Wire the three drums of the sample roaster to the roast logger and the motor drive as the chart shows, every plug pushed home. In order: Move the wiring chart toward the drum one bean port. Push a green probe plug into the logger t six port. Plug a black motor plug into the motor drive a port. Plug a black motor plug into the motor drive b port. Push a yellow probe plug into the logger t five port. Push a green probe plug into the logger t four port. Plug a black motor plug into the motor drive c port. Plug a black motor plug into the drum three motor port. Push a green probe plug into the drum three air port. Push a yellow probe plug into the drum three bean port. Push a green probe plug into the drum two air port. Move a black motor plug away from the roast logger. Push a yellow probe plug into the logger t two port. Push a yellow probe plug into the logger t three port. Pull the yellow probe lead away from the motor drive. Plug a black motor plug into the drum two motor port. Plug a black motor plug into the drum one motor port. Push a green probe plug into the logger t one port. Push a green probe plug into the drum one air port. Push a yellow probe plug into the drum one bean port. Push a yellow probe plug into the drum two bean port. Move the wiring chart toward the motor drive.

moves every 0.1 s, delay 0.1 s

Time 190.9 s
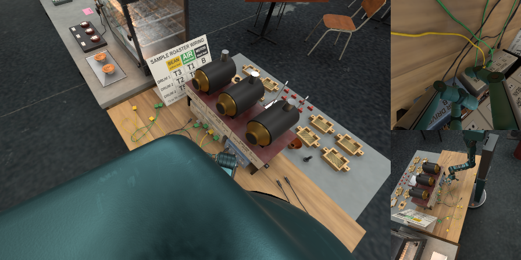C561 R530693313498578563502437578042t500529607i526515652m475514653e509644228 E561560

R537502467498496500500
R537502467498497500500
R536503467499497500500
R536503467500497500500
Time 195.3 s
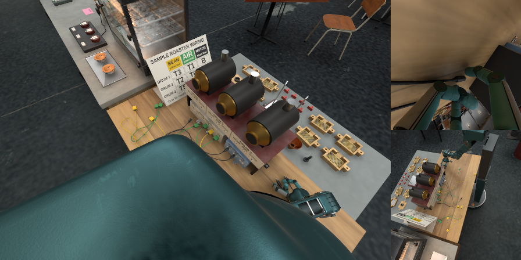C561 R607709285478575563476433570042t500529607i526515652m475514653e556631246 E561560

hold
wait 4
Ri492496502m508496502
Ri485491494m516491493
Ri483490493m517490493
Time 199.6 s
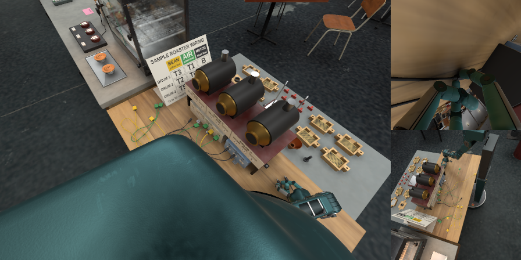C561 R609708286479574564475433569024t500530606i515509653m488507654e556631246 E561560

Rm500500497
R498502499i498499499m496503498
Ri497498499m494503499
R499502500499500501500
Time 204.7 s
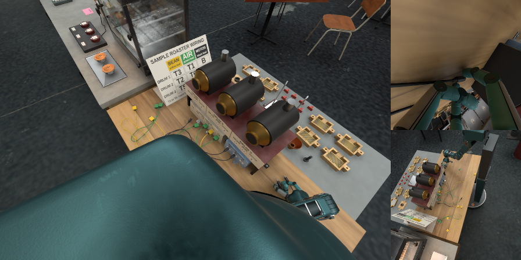C561 R607709284482574565481433572035t500529607i521512652m478512652e554633245 E561560

Rm500500499
R501499500m503498501
R501499501501500499500
R501499501
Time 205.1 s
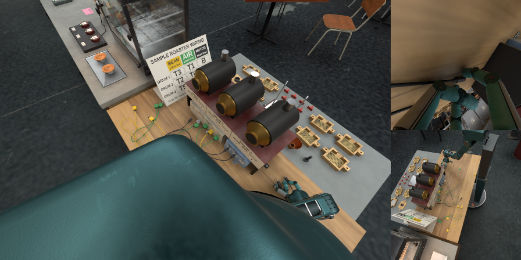C561 R608709285482574565481433572036t500529607i520512652m478513652e554633246 E561560

hold
hold
hold
hold
hold
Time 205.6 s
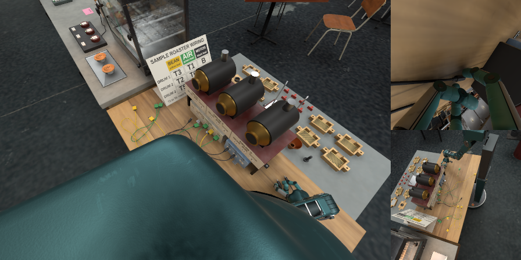C561 R608709285482574565480433571035t500529607i520512652m479512652e554633245 E561560

hold
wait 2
Ri492495501m508495501
Ri484491492m516491492
Ri484491491m516491491
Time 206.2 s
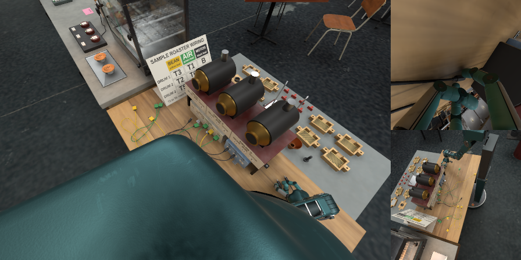C561 R608709285482574565480433571021t500529607i512507650m488507650e554633245 E561560

Ri484491490m516491490
Ri485491490m515491490
Ri485491490m515491490
hold
hold
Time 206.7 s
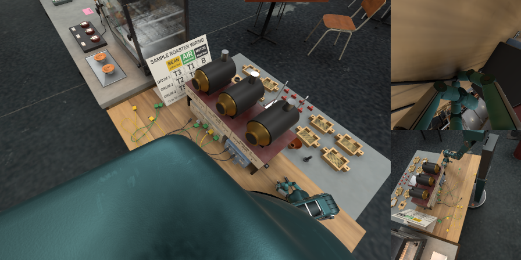C561 R608709285482574565480433571020t500529607i511507649m489506649e554633245 E561560

hold
hold
R500494500
R499487500
R495483500499502500500
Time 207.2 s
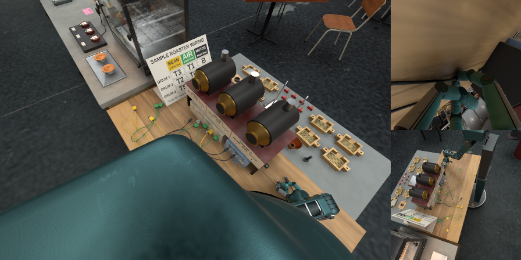C561 R608706285483574565480433571020t500529607i511507649m489506649e552633245 E561560

R490483499499505500500
R485484498499508500500
R480485498499510500500
R475486498498513500500
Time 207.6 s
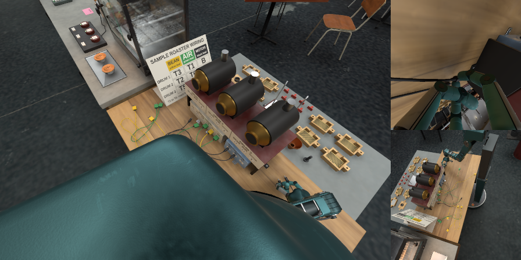C561 R602699284490575565488434574020t500529607i511507649m489506649e542638243 E561560

R470488497497515500500
R464492497496517500500
R459495497496519500500
R455497498496521500500
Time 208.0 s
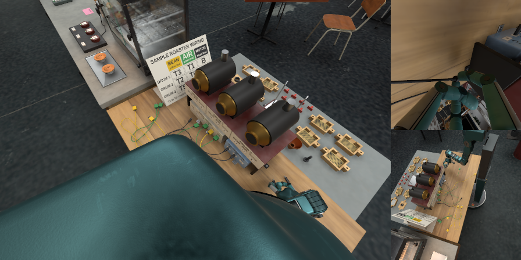C561 R588695283506579561507439579020t500529607i511507649m489506649e523643240 E561560

R454498499496521501500
R454499503496522502500
R455500507496522502500
R460500514497521501500
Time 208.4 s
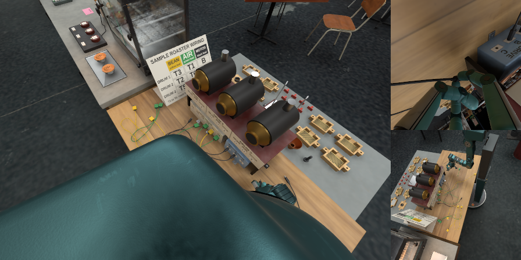C561 R572695283522583552529444577020t500529607i511507649m489506649e507644232 E561560

R465500520498520501500
R468501525500519501500
R470502528503518500500
R471503527505517498500
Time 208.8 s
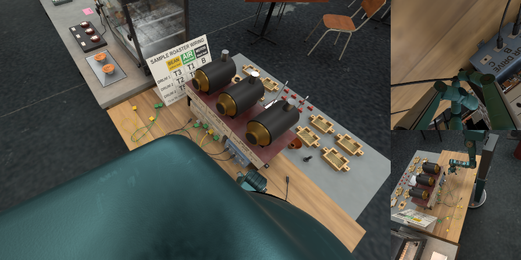C561 R557695291536584542551445567020t500529607i511507649m489506649e505644227 E561560

R473504525506515496500
R477507522507513495500
R484510519508510495500
R494510515506506496500
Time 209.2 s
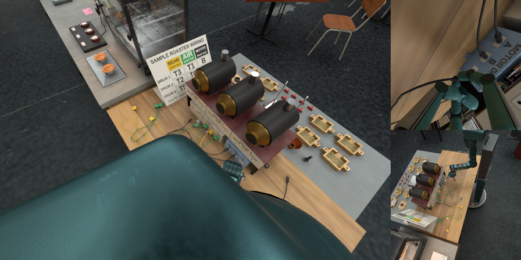C561 R546698301551576539559436548020t500529607i511507649m489506649e508643224 E561560

R502507511503503498500
R505504508
R505502505
hold
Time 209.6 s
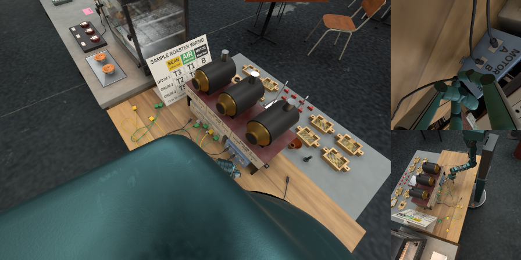C561 R548700305554574540559433545020t500529607i511507649m489506649e509644226 E561560

hold
hold
hold
hold
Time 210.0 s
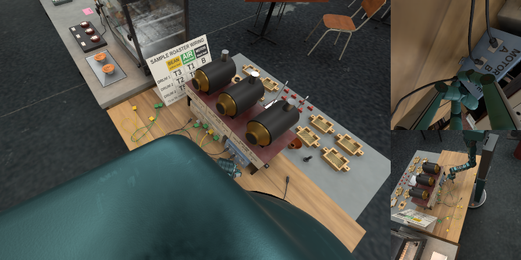C561 R548700305553574540559433545020t500529607i511507649m489506649e509644226 E561560

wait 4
R504499503
R508499506
R510499508501501500500
R509500507
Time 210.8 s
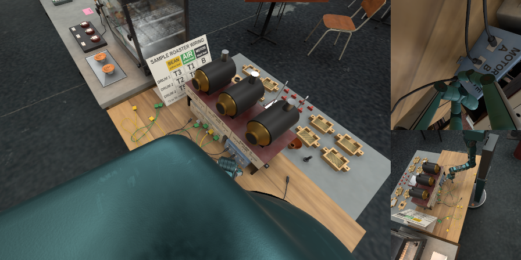C561 R550699307554574540560433544020t500529607i511507649m489506649e509644229 E561560

R507500505
R505500503
R503500502
R502500502
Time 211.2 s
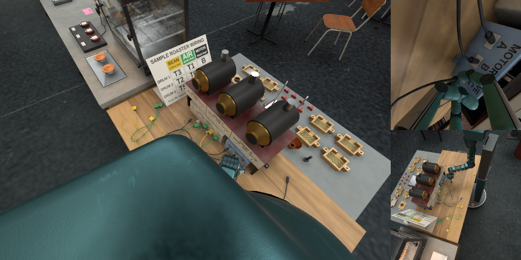C561 R553699309554574540560433544020t500529607i511507649m489506649e510644231 E561560

hold
R502499501
R502500502
R502500502
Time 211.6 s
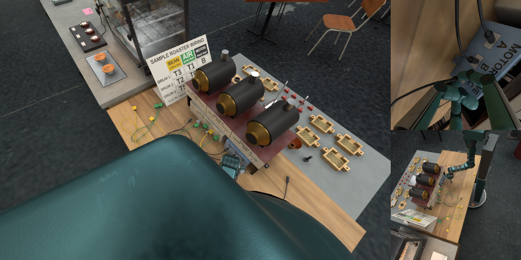C561 R553700309554574540560433544020t500529607i511507649m489506649e510644232 E561560

hold
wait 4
R502500502
R503500502
hold
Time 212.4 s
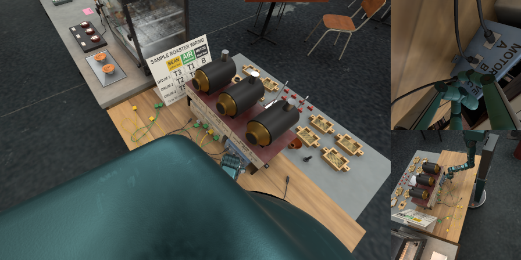C561 R554699309554574540560433544020t500529607i511507649m489506649e511644232 E561560

R503500503
R504500503
R504499503
R504499503
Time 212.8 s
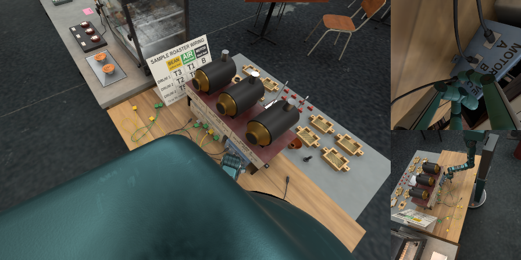C561 R554699309554574540560433544020t500529607i511507649m489506649e511644233 E561560

hold
R504500504
hold
hold
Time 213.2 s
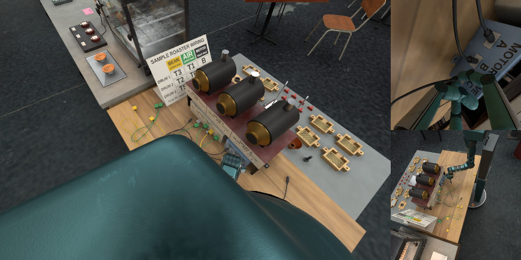C561 R554699310554574540560433544020t500529607i511507649m489506649e511644233 E561560

hold
hold
Ri508504499m492504499
hold
Ri508504499m492504499
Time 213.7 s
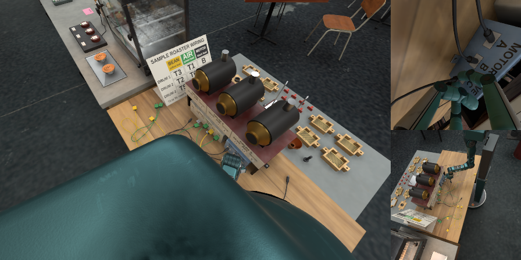C561 R555699310554574540560433544026t500529607i515509648m485509647e511644233 E561560

Ri507504501m492504501
Rt500500497i502501503m498501503
Ri498499503m502499503
Ri496498502m504497502
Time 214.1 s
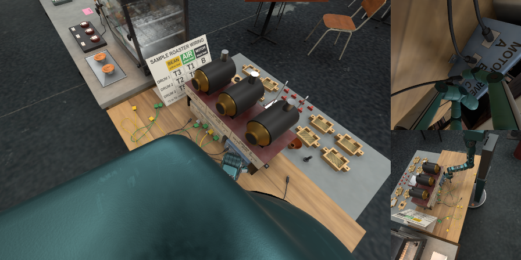C561 R555699310554574540560433544035t500529605i521512650m479512649e511644233 E561560

Ri497498502m503498502
Rt500500501
hold
Rt500500502m500500501
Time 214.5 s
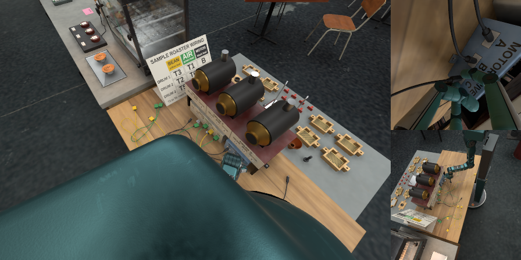C561 R555699310554574540560433544029t500529605i517510652m483510652e511644233 E561560

Rt500500502
R500500499
R498502498
R496504497
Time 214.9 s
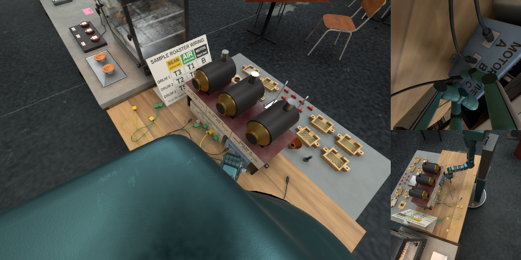C561 R554700310554574540560433544030t500529607i517510652m483510653e511644233 E561560

R496504498
R497503498
R499502499500499500500
hold
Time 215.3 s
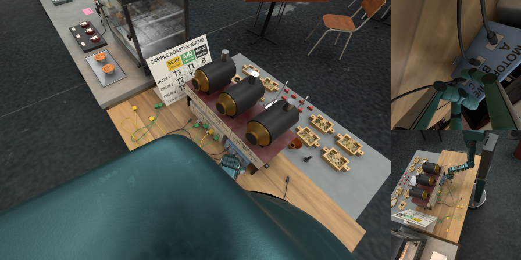C561 R553701309554574540559433544030t500529607i517510652m483510653e510644232 E561560

R500500500
hold
hold
Ri493496500m507496500
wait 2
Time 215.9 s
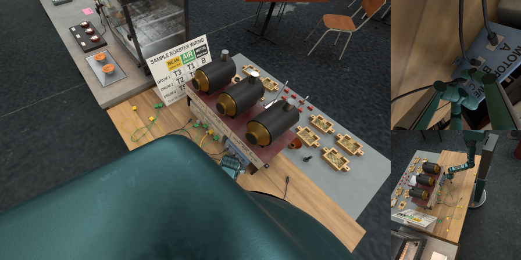C561 R553701309554574541559433544026t500529607i514508652m485509653e510644231 E561560

Ri496498500m508495498
Ri495497499m511494496
Ri493496498m513493495
Ri490494496m514492493
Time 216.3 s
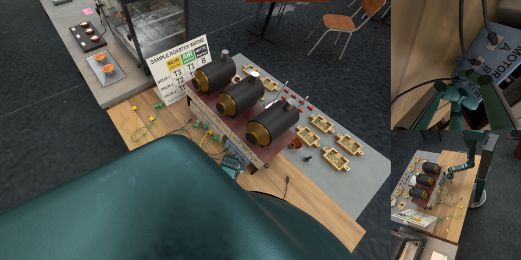C561 R553701309554574541559433544022t500529607i513507654m488507654e510644231 E561560

Ri488493494m513492492
Ri487492492m511493493
hold
hold
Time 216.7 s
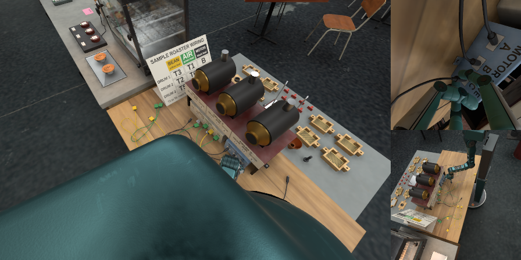C561 R553701309554574541559433544022t500529607i512507654m488507654e510644231 E561560

Ri492495496m508495496
Ri486492492m515492491
hold
hold
hold
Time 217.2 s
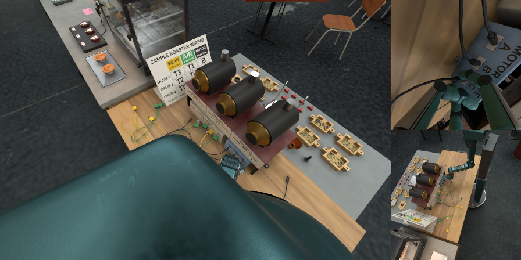C561 R553701309554574541559433544021t500529607i512507653m488507654e510644231 E561560

Rm514492492
Rt500500499
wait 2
R500498500
R500496500
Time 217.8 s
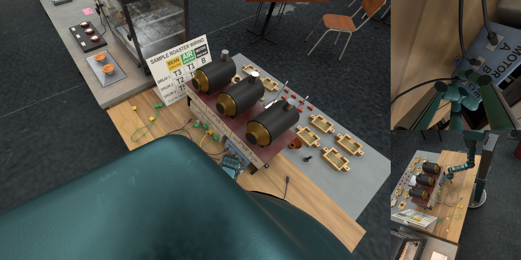C561 R553701309554574541559433544021t500529606i512507653m488507654e510644231 E561560

R501497501
hold
R503499502
R504499504
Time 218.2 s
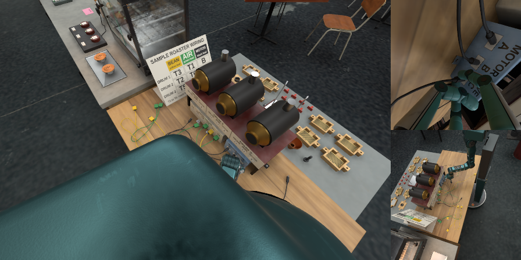C561 R553700309553574540559433545021t500529606i512507653m488507654e510644232 E561560

R506499505
R507498506
R508498507
R508498507
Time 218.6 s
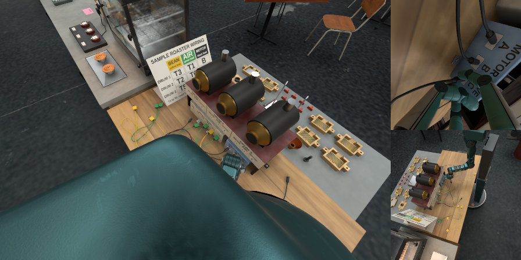C560 R554700310553575540560434545021t500529606i511507653m488507653e511644234 E561560

R509499508
R510499509t500500501
R510498509
R508498507
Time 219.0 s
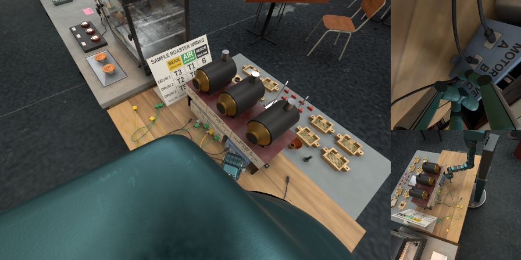C560 R556700311553575540560434545021t500529606i511507653m488507653e512644235 E561560

R508498507t500500498
hold
R504499504
R501499501
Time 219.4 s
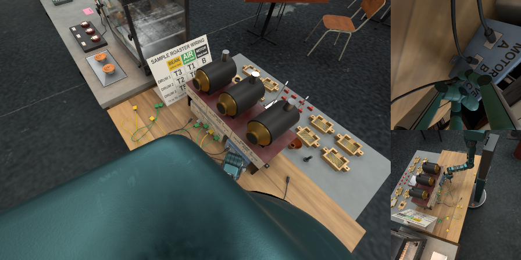C560 R556700311553575540560434545021t500529605i511507653m488507653e512644234 E561560

R500499501
hold
R501499501
hold
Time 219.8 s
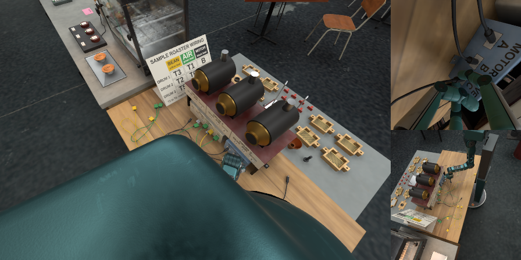C561 R554700310553574540559433545021t500529604i512507653m488507653e511644233 E561560

Rt500500502i504502499m496502500
Ri508504499m492504499
Rt500500499
Ri509505500m492505499
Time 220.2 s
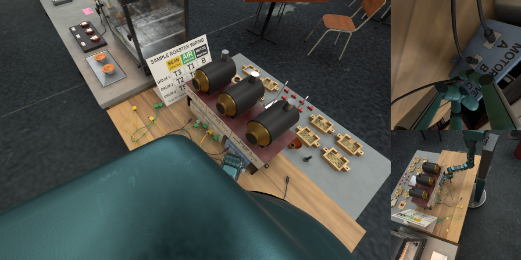C561 R555700310554574541559433544028t500529606i516509652m484509653e511644233 E561560

Ri505503500m496502500
Ri502501501
Rt500500501m501500501
Ri499499500m501499500
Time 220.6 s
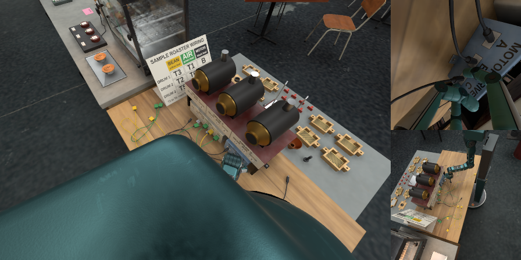C561 R555700310554574541559433544036t500529604i522512653m479512653e511644233 E561560

Rt500500502
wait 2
R498494498
R497489494
R501487487499497501500
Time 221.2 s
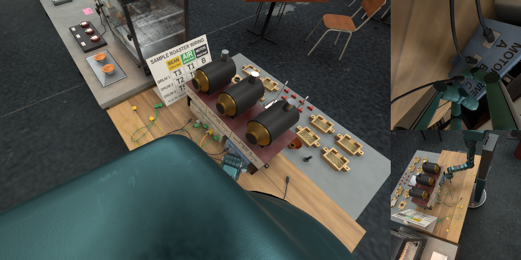C561 R554698309553574541559433545035t500529606i521512652m480512652e510644232 E561560

R506488479498495503500
R510491474497494503500
R513495473497493503500
R516498473497492503500
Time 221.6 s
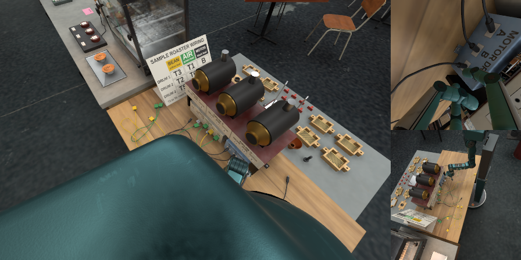C561 R558694299546578542558437552035t500529606i521512652m480512652e507644228 E561560

R519499473498491502500
R523500472498490501500
R527501471499489501500
R534502473500489499500
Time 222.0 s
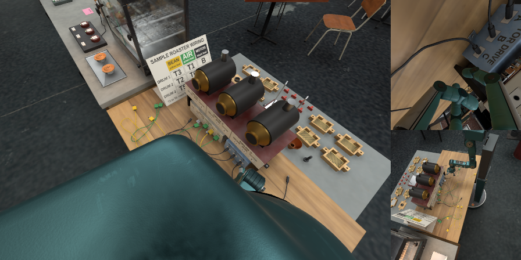C561 R565694289539580546552440560035t500529606i521512652m480512652e504644229 E561560

R541503479501489498500
R551504490502489498500
R559505501502489498500
R561504509502490497500
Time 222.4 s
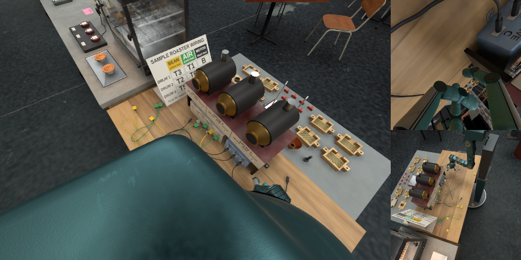C561 R584695283531578555541437566035t500529606i521512652m480512652e516644237 E561560

R558503513501491498500
R549502513501493498500
R540502511501495498500
R530502508501496499500
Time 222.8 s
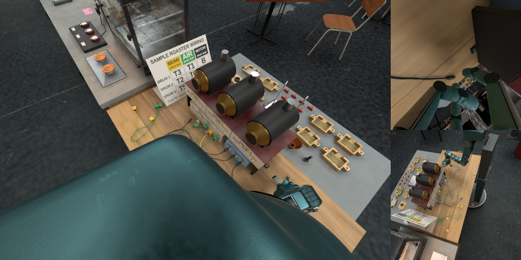C561 R608697288526575561530434569035t500529606i521512652m480512652e535640244 E561560

R524501507501497499500
R517500505500498499500
R512500503500499499500
R507500502500499500500
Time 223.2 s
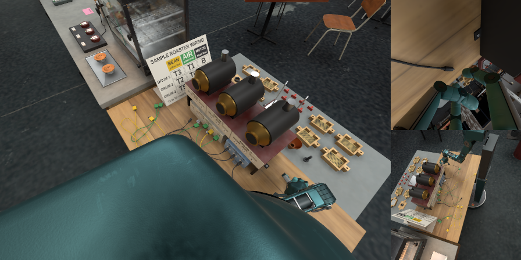C561 R616697290524575562527433570035t500529606i521512652m480512652e544637246 E561560

R504500501
hold
R500500500
hold
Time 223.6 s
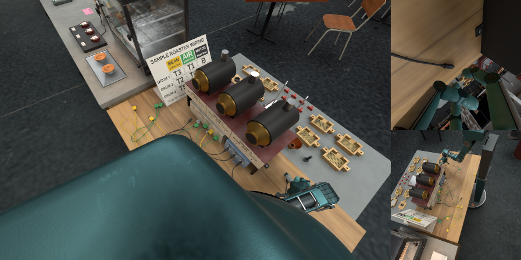C561 R617697291524575562526433570035t500529606i521512652m480512652e545637246 E561560

hold
hold
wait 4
R500504500
R500509499500501500500
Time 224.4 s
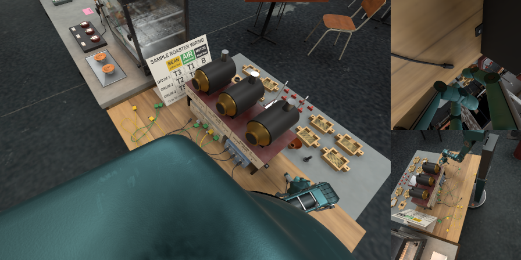C561 R617698291524575562526433570035t500529606i521512652m480512652e545637246 E561560

R501513499500502500500
R501516499
R500516499500501500500
R500515499500501500500
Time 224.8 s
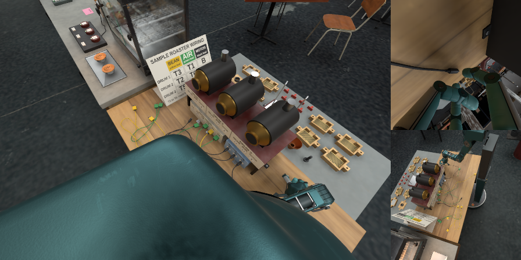C561 R617705290525575562528433569035t500529606i521512652m480512652e546636247 E561560

R500513500
R500510500
R500506500
R500503500
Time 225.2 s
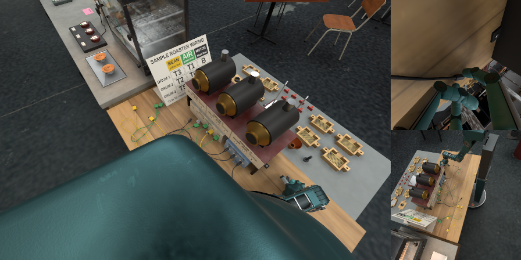C561 R617708290525574562528433569035t500529606i521512652m480512652e547636247 E561560

R500502500
hold
hold
hold
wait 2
